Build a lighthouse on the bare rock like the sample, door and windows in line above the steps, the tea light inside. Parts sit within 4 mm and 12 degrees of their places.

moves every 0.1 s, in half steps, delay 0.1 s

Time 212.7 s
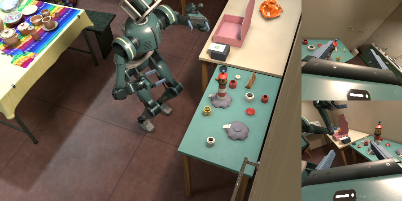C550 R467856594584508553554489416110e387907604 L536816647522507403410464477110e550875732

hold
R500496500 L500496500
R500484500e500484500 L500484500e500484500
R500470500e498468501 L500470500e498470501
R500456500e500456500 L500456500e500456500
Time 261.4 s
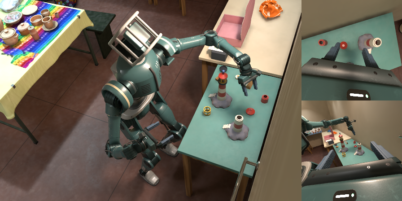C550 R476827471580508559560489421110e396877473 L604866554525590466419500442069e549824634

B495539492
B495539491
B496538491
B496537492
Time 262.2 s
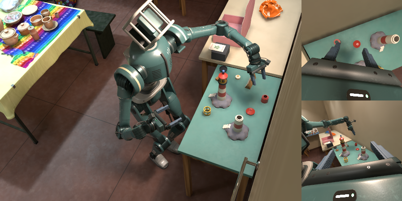C550 R489827496583508555556489418110e408877503 L620866573523590464416500446069e569824656

B496525495
B497522495
B498519496
B498516497
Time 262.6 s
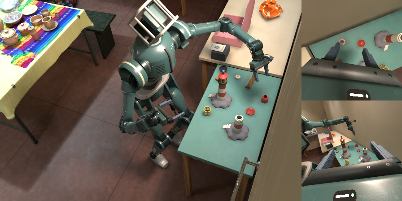C550 R493827504584508554555489417110e413877513 L626866579523590464415500447069e577824663

B499512498
B499507498
B500503499
hold
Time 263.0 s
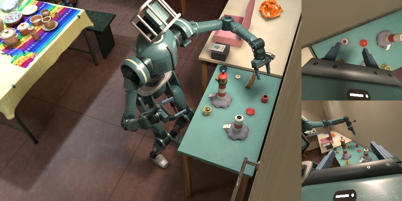C550 R495827508584508554554489417110e416877518 L628866582522590464415500448069e580824667

hold
hold
L503516500500502500496
L507532502499506498500
L511552504497510500500
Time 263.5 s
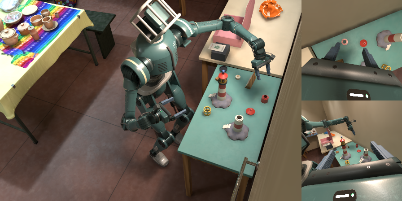C550 R495827508584508554554489417110e416877518 L628867582522590464415500448065e580824667

L513566507497512500500
L516582508496514498500
L518590506496516498500
L519596508496518498500
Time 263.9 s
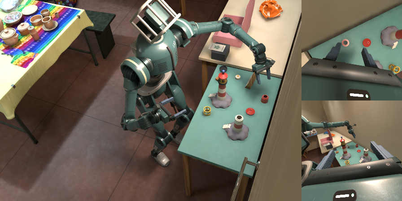C550 R495827508584508554554489417110e416877518 L631881583520590460410500456065e579829667

L518594506496518498500
L518588506496514498500
L517580505496514498500
L514560504496512498500
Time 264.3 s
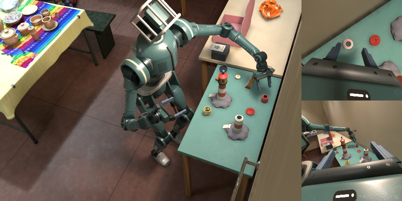C550 R495827508584508554554489417110e416877518 L635901585516588456406500467065e578836663

L509540505
L505518503499502498500
hold
hold
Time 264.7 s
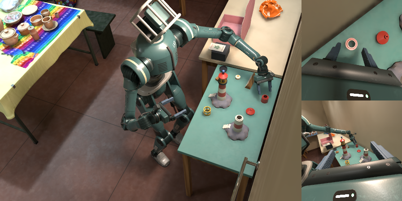C550 R495827508584508554554489417110e416877518 L637910586514587453404500473065e577841660

hold
hold
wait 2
L502522493
L504544486
